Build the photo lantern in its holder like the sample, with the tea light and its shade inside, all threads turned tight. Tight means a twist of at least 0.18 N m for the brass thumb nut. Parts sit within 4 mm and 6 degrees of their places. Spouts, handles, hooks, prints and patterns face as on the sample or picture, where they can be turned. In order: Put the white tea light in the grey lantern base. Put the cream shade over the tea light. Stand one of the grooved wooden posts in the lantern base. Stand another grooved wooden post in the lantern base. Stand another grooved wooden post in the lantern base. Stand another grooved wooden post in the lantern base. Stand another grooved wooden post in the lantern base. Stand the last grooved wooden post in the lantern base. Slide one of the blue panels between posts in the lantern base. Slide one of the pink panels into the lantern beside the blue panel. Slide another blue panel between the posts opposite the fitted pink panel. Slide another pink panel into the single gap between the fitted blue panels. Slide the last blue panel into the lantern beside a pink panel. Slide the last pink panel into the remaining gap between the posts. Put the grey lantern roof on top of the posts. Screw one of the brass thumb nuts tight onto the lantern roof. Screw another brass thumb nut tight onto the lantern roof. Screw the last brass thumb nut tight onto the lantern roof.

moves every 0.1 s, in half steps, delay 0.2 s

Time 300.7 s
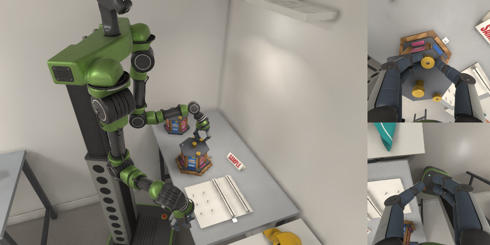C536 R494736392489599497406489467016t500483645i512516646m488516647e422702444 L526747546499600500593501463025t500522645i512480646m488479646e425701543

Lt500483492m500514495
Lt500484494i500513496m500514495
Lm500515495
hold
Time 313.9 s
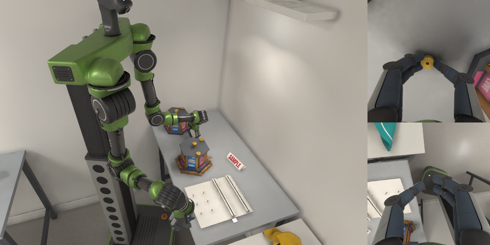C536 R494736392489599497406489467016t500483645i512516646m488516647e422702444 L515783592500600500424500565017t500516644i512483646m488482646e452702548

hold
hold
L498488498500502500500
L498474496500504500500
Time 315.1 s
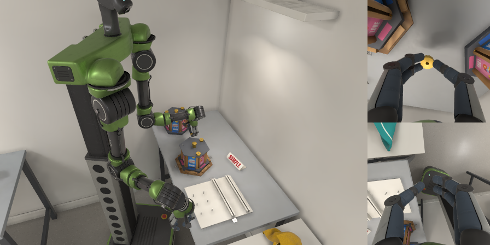C536 R494736392489599497406489467016t500483645i512516646m488516647e422702444 L511760578500600500459500591017t500516644i512483646m488482646e432702542

L464420385500584500500
L461438377498584500500
L461460371498582500500
L461478373498576500500
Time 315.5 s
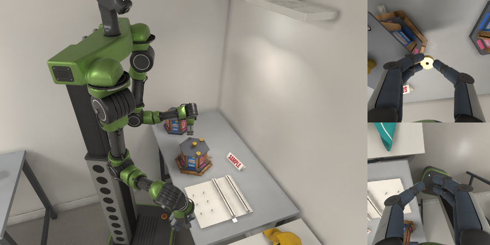C536 R494736392489599497406489467016t500483645i512516646m488516647e422702444 L505744559500600501507499600017t500516644i512483646m488482646e417699547

L467494394498564500500
L475506420496548500500
L486512453496528500500
L494512476t500488496m500513495
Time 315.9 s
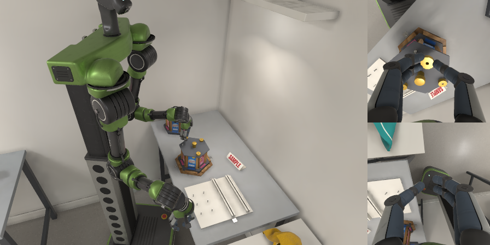C536 R494736392489599497406489467016t500483645i512516646m488516647e422702444 L499740539500600501547499588017t500516644i512483646m488482646e413697559

L497508492
hold
hold
hold
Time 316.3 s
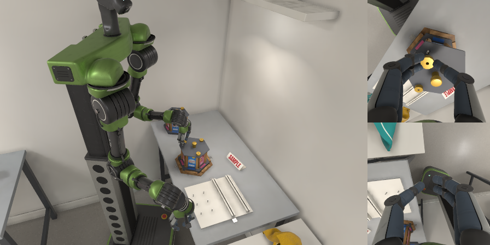C536 R494736392489599497406489467016t500483645i512516646m488516647e422702444 L498742535500600500555500584017t500517644i512484646m488482646e413697560

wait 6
L494500503
L492502505
L489502507
L489502507
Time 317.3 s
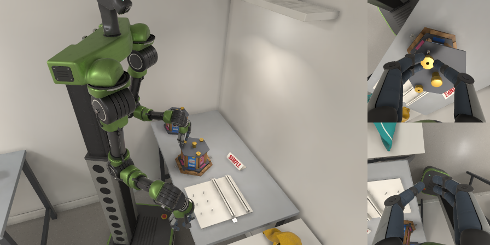C536 R494736392489599497406489467016t500483645i512516646m488516647e422702444 L498742535500600499555501584017t500517644i512484646m488483646e412696561

L489502507
L491504507
L492506505
L494510503
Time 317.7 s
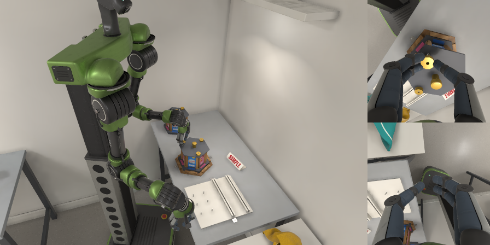C536 R494736392489599497406489467016t500483645i512516646m488516647e422702444 L496742536500600499555501584017t500517644i512484646m488483646e410695561

L496512502
L498512500
L500512500
L500510500
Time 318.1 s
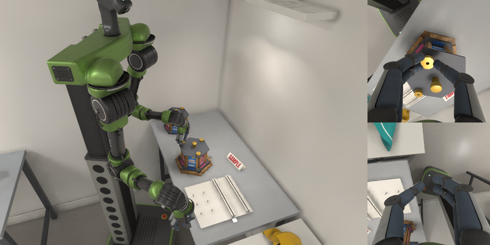C536 R494736392489599497406489467016t500483645i512516646m488516647e422702444 L495744537500600499555501584017t500517644i512484646m488483646e409695562

L500510500
L498508500
hold
L498500500
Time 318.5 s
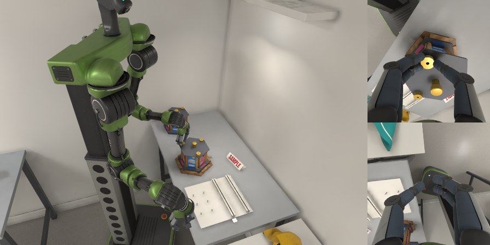C536 R494736392489599497406489467016t500483645i512516646m488516647e422702444 L495746537500600499555501584017t500517644i512484646m488483646e409695562

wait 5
L500498500t500489496i500509497m500511496
L500498500500496500500t500495499i500504499m500505499
Lt500501500i500499500m500499500
L500500502500494498500t500502500i500498500m500498500
L510500505502500498500t500502500i500498500m500498500
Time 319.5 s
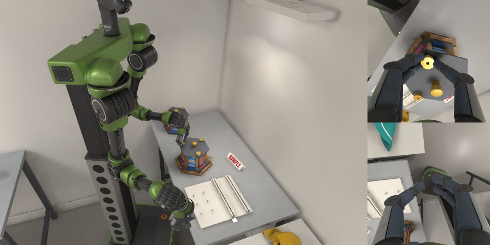C536 R494736392489599497406489467016t500483645i512516646m488516647e422702444 L495746537500600499554501584018t500518645i512484646m488482646e410695562

L517500511502504500500
L496498520502506500500
L468500527i500503499m500501499
L455500512m500503499
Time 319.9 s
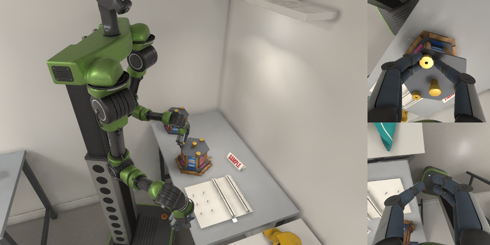C536 R494736392490599497406489467016t500483645i512516646m488516647e422702444 L496746538500600500554500584026t500520645i512477647m488478647e409695560

L461502491i500504499m500507498
L495500466i500501500m500508498
L530500453t500501500i500499500m500503499
L557500461t500502501i500497501m500499501
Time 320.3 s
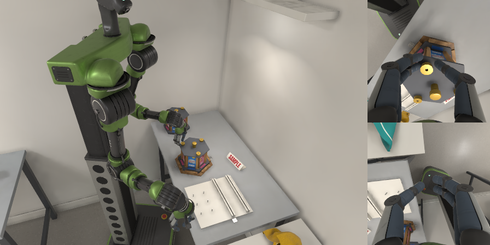C536 R494736392489599497406489467016t500483645i512516646m488516647e422702444 L491746538500600500555500584023t500520645i512481646m488479646e407693566

L564498478t500499500
L541500508t500496499
L505498538t500498499i500499500m500499500
L464498549t500499500m500499500
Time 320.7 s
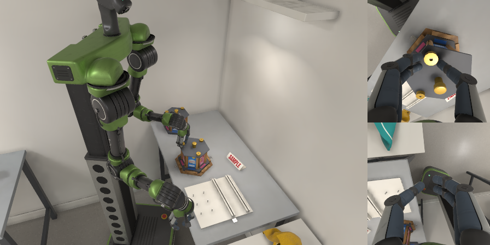C536 R494736392489599497406489467016t500483645i512516646m488516647e422702444 L499746533500600500555500584027t500523646i512479647m488480646e415697560

L436500548t500501500
L436500522t500501500i500510498
L451502494i500508498
L495500466i500502499m500507498
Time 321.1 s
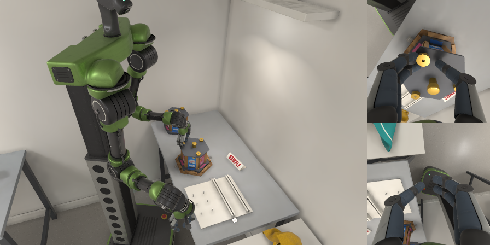C536 R494736391489599497406489467016t500483645i512516646m488516647e422702444 L494746539500600500555500584031t500522645i512475647m488472648e406693562

L532502451m500503499
L559500461i500498500m500501500
L565500480i500499501
L539498513m500499501
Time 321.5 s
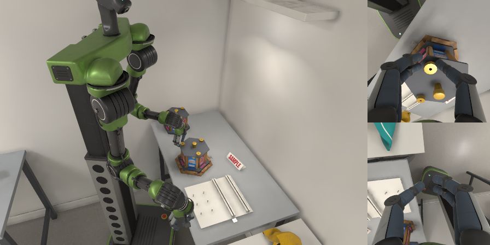C536 R494736392490599497406489467016t500483645i512516646m488516647e422702444 L494746535500600501555499584030t500526646i512479646m488479646e412696564

L503498540
L462498549
L436500546
L436502522i500510498
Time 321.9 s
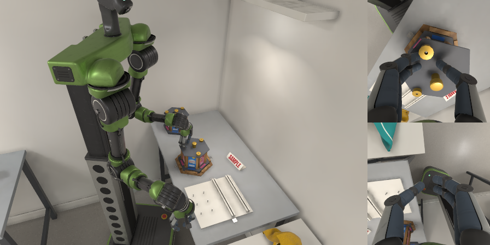C536 R494736391489599497406489467016t500483645i512516646m488516647e422702444 L500746536500600500555500584032t500523645i512471648m488478647e411696560

L453502494i500507498
L495500466i500502499m500507498
L532500451m500503499
L559500459i500499501m500501500
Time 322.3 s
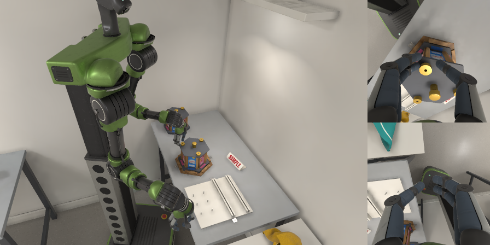C536 R493736392490599497406489467016t500483645i512516646m488516647e422702444 L491746538500600500555500584028t500523645i512479646m488477647e406693566

L563500480t500499500
L537500513i500499500
L503498540
L464498549
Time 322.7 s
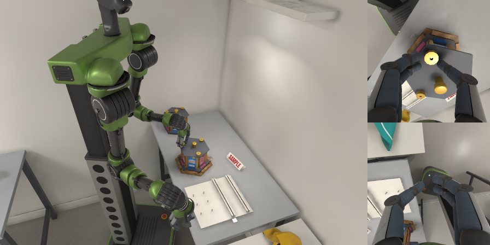C536 R494736392489599497406489467016t500483645i512516646m488516647e422702444 L499747533500600500555500584029t500524645i512478647m488478647e415697560

L438500546i500505499
L436500522i500511498
L451502494
L493500466i500502500m500507498
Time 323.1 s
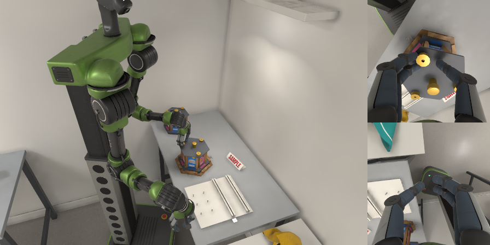C536 R494736391489599497406489467016t500483645i512516646m488516647e422702444 L495746539500600500555500584033t500523645i512475647m488472648e406693562

L532500451m500503499
L557500461i500499500m500501499
L563500480i500499500
L537500513m500499500
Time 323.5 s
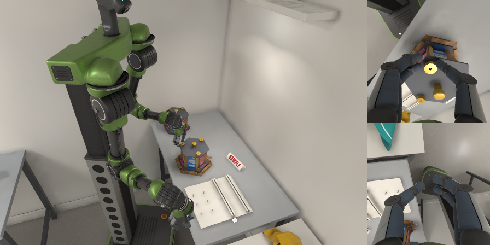C536 R494736392490599497406489467016t500483645i512516646m488516647e422702444 L494746535500600501555499584030t500526646i512479646m488479646e412696564

L503498540
L464498549
L438500546i500505499
L438502521i500510498
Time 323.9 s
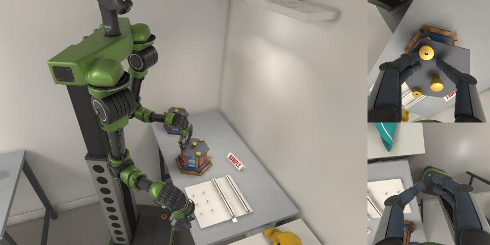C536 R494736391489599497406489467016t500483645i512516646m488516647e422702444 L500746536500600500555500584032t500523645i512471648m488478646e411696560

L453502494i500507499m500506499
L495500464i500502500m500507499
L532500451m500503500
L557500461i500499500m500501500
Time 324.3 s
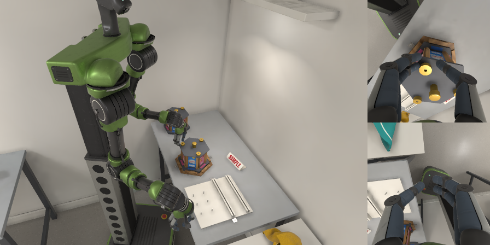C536 R494736392490599497406489467016t500483645i512516646m488516647e422702444 L491747538500600500555500584029t500523645i512479646m488477647e406693566

L563498480
L537498513t500496499
L503498540t500498500
L464500549
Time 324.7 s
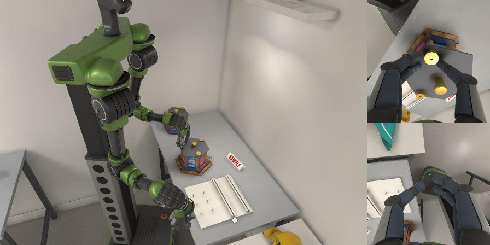C536 R494736392489599497406489467016t500483645i512516646m488516647e422702444 L499747533500600500555500584028t500524645i512478646m488479647e415697560

L438500546
L436502522t500501500i500510498
L451502494i500507499
L493502466i500502500m500507499
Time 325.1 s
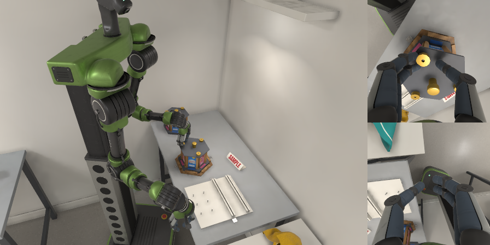C536 R494736391489599497406489467016t500483645i512516646m488516647e422702444 L495746539500600500555500584032t500523645i512475647m488472648e406693562

L532500451m500503499
L559500461i500499500m500501500
L563498480t500498500m500499500
L537498513
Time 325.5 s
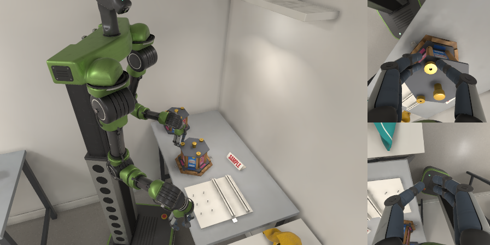C536 R494736392490599497406489467016t500483645i512516646m488516647e422702444 L494747535500600501555499584030t500526646i512479646m488479646e412696563

L503498540
L464500549
L438500546
L436500522i500510498
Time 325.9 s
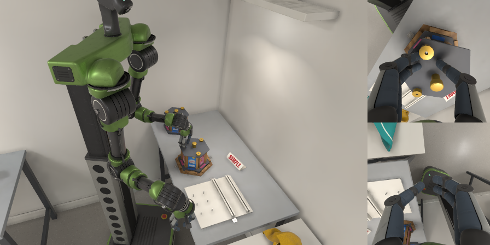C536 R494736391489599497406489467016t500483645i512516646m488516647e422702444 L500746536500600500555500584032t500523646i512471648m488478647e411696560

L453502494i500508499m500505499
L493500466i500502500m500507499
L528500453
L536500475m500501500
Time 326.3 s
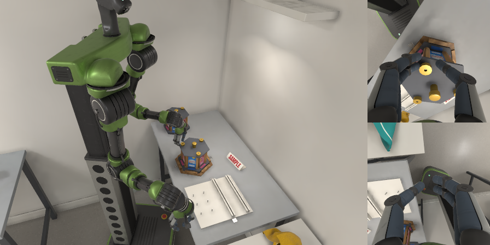C536 R494736392490599497406489467016t500483645i512516646m488516647e422702444 L491747538500600500555499584028t500523646i512479646m488477647e406693566

L526500504i500499500
L510500517
hold
hold
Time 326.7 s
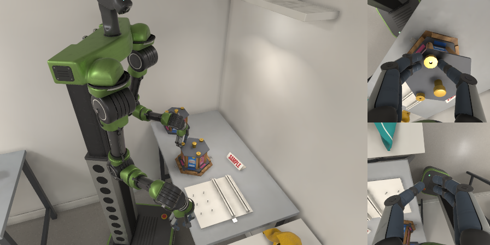C536 R494736392489599497406489467016t500483645i512516646m488516647e422702444 L496747535500600500555500584028t500524646i512479647m488479647e410695562

hold
hold
hold
hold
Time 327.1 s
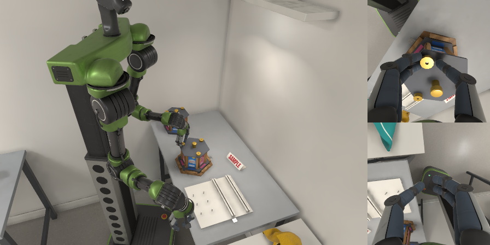C536 R494736392489599497406489467016t500483645i512516646m488516647e422702444 L495747537500600500555500584028t500523646i512478647m488478647e410695562

hold
L508500505
L515500511
L496500522
